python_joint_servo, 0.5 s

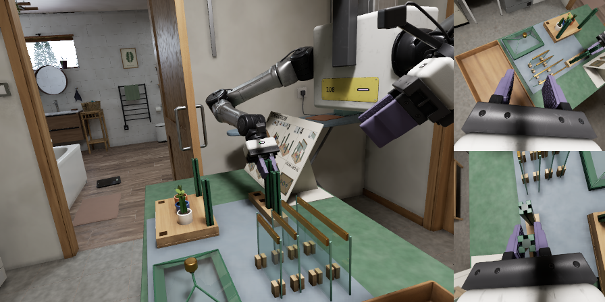R joints 63 44 -94 128 -127 40 11, 373 -32 159, 14 69 -71, 98 -20 0, 20. L joints -14 121 -6 116 -9 23 -78, 475 373 362, 49 -59 -64, -77 -64 -1, 53. Torso joints 421. Camera 827 622 450, -43 -87 -26, -88 46 -9
right.servo_j([1.106, 0.769, -1.638, 2.233, -2.216, 0.699, 0.197])
right.gripper.move(0.020)
left.servo_j([-0.251, 2.106, -0.109, 2.031, -0.150, 0.406, -1.356])
left.gripper.move(0.053)
torso.move(0.421)

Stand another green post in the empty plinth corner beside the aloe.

right.servo_j([1.159, 0.976, -1.561, 2.372, -2.220, 0.776, 0.395])
right.gripper.move(0.000)
left.servo_j([-0.250, 2.107, -0.110, 2.031, -0.150, 0.407, -1.356])
